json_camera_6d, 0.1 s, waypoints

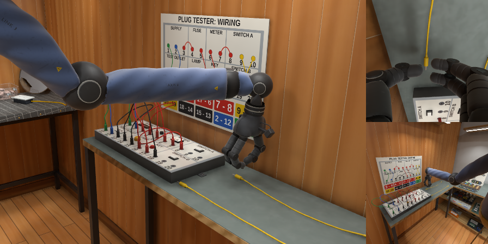R 188 135 1218, -14 92 37, -82 10 -57, 13, tips 0 -19 158, 15 17 160, -15 17 160. Base. Camera 546, 1 -95 -30
{"arm": {"position": [0.188, 0.135, 1.218], "rotation": [0.560, 0.379, -0.736, -0.817, 0.105, -0.567], "gripper": 0.013, "thumb": [0.000, -0.019, 0.158], "index": [0.015, 0.017, 0.160], "middle": [-0.015, 0.017, 0.160]}, "base": [0.000, 0.000, 0.000]}

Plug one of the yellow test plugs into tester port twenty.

{"arm": {"position": [0.192, 0.176, 1.222], "rotation": [0.577, 0.379, -0.723, -0.804, 0.108, -0.585], "gripper": 0.014, "thumb": [0.000, -0.019, 0.159], "index": [0.015, 0.017, 0.160], "middle": [-0.015, 0.017, 0.160]}, "base": [0.000, 0.000, -0.001]}
